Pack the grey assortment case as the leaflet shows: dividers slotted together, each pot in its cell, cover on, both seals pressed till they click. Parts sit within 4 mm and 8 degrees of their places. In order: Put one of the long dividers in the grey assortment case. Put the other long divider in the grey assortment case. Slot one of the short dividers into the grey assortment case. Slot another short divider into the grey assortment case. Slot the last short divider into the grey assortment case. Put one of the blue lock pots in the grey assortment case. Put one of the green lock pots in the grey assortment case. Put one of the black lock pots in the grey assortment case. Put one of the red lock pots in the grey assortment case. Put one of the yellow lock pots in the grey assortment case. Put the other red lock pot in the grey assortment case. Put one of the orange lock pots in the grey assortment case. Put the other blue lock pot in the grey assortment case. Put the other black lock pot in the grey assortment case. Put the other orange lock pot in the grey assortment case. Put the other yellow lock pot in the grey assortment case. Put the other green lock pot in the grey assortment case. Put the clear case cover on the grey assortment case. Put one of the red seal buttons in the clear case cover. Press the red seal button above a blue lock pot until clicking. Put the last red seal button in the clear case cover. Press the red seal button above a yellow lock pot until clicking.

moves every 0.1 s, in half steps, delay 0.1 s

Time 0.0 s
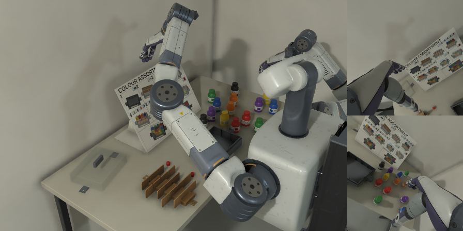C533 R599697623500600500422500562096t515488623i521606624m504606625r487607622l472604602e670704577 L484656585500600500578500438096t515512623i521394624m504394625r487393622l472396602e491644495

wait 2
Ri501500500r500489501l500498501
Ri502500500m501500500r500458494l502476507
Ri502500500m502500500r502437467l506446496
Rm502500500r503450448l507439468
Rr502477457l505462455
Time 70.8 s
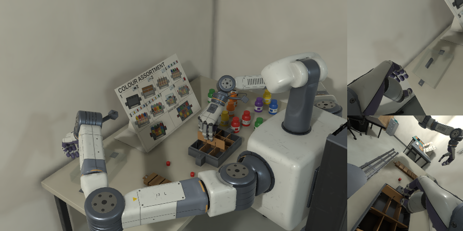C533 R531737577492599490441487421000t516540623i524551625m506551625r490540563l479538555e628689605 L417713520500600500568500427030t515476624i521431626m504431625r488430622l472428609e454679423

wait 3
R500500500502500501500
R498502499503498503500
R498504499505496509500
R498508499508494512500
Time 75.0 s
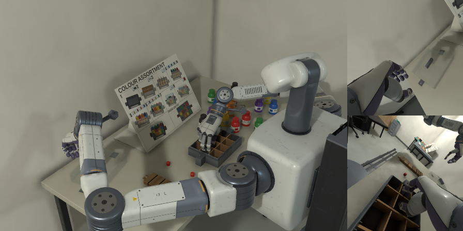C533 R530751577491599489443486419033t515522624i525570625m506571625r491540564l479538557e626695604 L417713520500600500568500427030t515476624i521431626m504431625r488430622l472428609e454679423

Rl500500501
R500502500m500504501l500500501
Rl500500501
Rt500497500m500505501
Rm500505501
Rt500495501m500506501
R500494500
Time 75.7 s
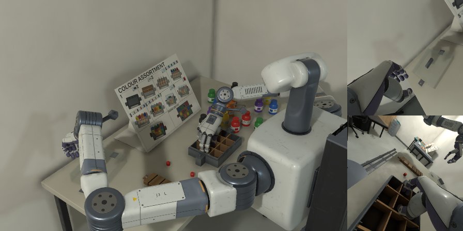C533 R530750577490599489443486419038t515521624i524575625m506573625r491540566l479539559e626695604 L417713520500600500568500427030t515476624i521431626m504431625r488430622l472428609e454679423

R500480500t500494501m500506501
R501452503t500495500m500505501
R504422506t500500499m500499500
R523414523501502498500t500502499m500497499
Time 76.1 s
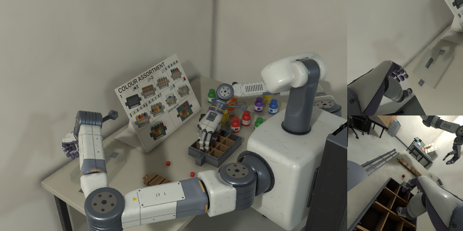C533 R531745577491599489443486419047t515515625i524575625m506579626r491540566l479539559e627694604 L417713520500600500568500427030t515476624i521431626m504431625r488430622l472428609e454679423

R548430546502506496500e548460498
R571458568502510496500
R585480583502512496500t500501500m500499500
R588496584502512496500
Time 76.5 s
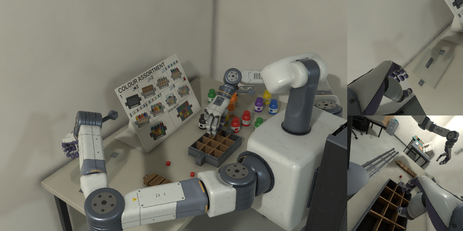C533 R540733587492599491440488421043t515517624i524575625m506576625r491540566l479539559e635687604 L417713520500600500568500427030t515476624i521431626m504431625r488430622l472428609e454680423

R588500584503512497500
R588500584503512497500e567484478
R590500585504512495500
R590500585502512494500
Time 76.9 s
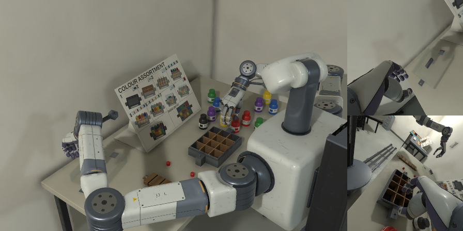C533 R557733603493599493433490426042t515518624i524575625m506576625r491540566l479539559e649686600 L417713520500600500568500427030t515476624i521431626m504431625r488430622l472428609e454680423

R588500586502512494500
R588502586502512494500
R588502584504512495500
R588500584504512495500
